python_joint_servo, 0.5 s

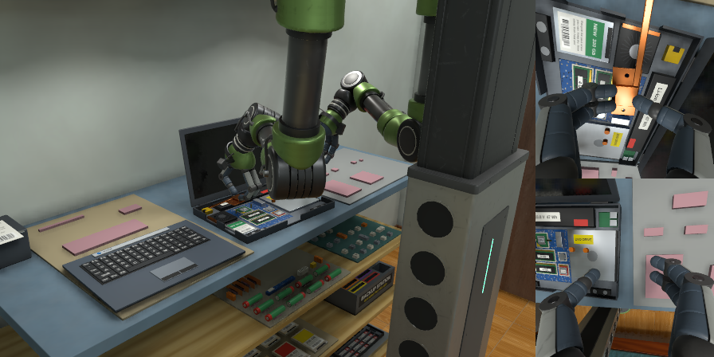R joints 28 -8 114 52 -112 71, 423 -276 965, 26 13 -96, 6 -99 -12, 70, tips 0 -44 146, 12 43 147, -12 43 147. L joints -37 4 94 -28 -68 -138, 480 -13 903, 0 3 -100, 100 5 0, 19, tips 0 18 128, 12 -18 131, -12 -18 131. Torso joints 748. Base. Camera -419 865 1441, 63 -69 -36, -74 -68 2
right.servo_j([0.493, -0.139, 1.987, 0.899, -1.957, 1.239])
right.gripper.move(0.070)
right.move_thumb(0.000, -0.044, 0.146)
right.move_index(0.012, 0.043, 0.147)
right.move_middle(-0.012, 0.043, 0.147)
left.servo_j([-0.639, 0.071, 1.633, -0.481, -1.186, -2.401])
left.gripper.move(0.019)
left.move_thumb(0.000, 0.018, 0.128)
left.move_index(0.012, -0.018, 0.131)
left.move_middle(-0.012, -0.018, 0.131)
torso.move(0.748)
base.move(0.000, 0.000, 0.000)

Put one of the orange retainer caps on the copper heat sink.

right.servo_j([0.674, -0.094, 1.917, 1.053, -1.962, 1.482])
left.servo_j([-0.663, 0.101, 1.552, -0.438, -1.092, -2.469])
left.gripper.move(0.004)
left.move_thumb(0.000, 0.011, 0.126)
left.move_index(0.012, -0.012, 0.128)
left.move_middle(-0.012, -0.013, 0.129)
